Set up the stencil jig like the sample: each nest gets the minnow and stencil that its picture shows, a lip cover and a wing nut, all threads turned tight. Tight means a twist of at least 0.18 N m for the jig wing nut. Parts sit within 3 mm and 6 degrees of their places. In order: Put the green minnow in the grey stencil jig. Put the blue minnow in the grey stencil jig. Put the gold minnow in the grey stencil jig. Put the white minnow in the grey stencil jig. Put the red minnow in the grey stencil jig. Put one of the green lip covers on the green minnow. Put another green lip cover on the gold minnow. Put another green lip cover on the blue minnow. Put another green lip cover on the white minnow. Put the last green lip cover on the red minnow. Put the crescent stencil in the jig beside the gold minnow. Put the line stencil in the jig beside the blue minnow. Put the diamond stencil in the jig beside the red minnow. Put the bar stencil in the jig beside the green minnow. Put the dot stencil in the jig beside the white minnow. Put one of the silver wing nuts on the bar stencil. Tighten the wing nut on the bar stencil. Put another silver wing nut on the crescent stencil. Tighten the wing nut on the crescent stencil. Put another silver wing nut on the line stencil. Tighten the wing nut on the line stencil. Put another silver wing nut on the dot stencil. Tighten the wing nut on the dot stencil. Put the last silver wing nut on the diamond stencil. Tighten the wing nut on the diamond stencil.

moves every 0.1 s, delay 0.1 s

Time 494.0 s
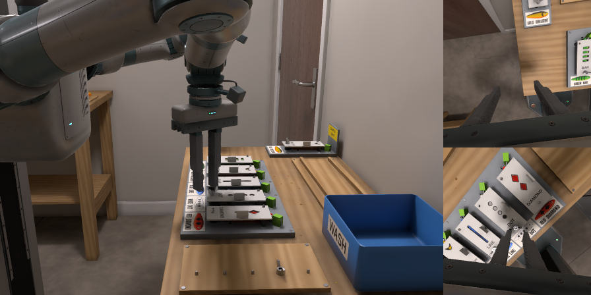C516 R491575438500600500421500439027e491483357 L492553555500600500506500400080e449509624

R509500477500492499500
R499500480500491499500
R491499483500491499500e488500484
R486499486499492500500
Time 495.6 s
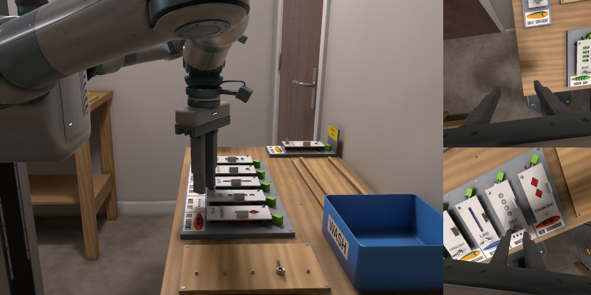C516 R490576437500600500450500413027e490484356 L492553555500600500506500400080e449509624

R506499500
hold
hold
hold
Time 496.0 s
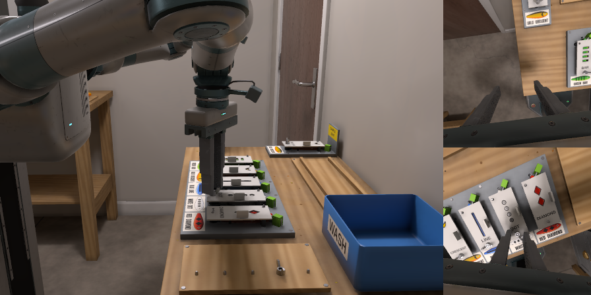C516 R493576437500600500452500412027e490484355 L492553555500600500506500400080e449509624

hold
hold
R499500499
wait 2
R499500499500500500493
hold
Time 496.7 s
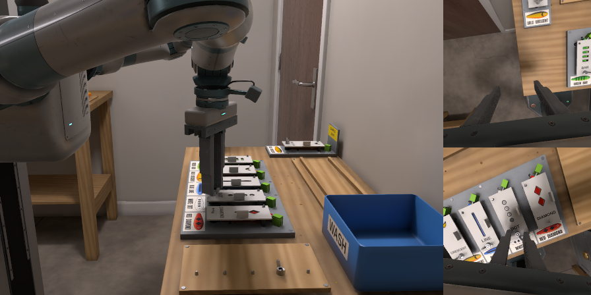C516 R493576437500600500452500412027e490485355 L492553555500600500506500400080e449509624

R500499499500500499493
hold
R499499499500500500495
hold
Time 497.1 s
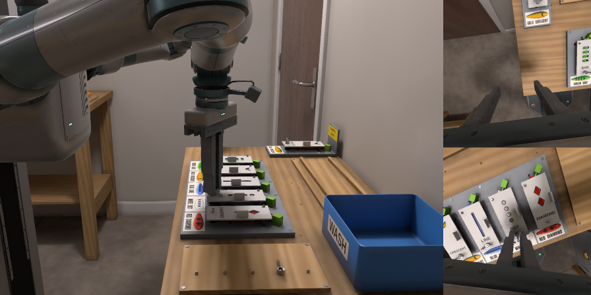C516 R493576436500600500452500412007e490484355 L492553555500600500506500400080e449509624

R499499500501500500497
hold
R499499500500500500497
R499499500500500500500
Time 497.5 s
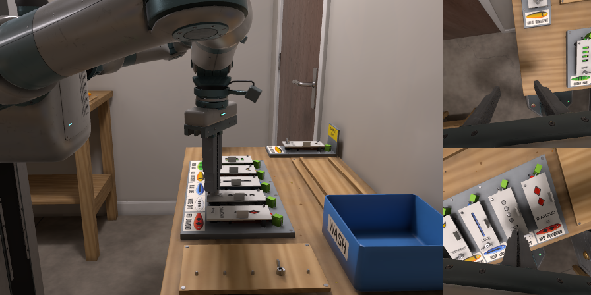C516 R493576436500600500452500412002e490485355 L492553555500600500506500400080e449509624

R499499500500511500500
R499499500500530500504
R499499500500548500500e500496502
R499499500500558500500
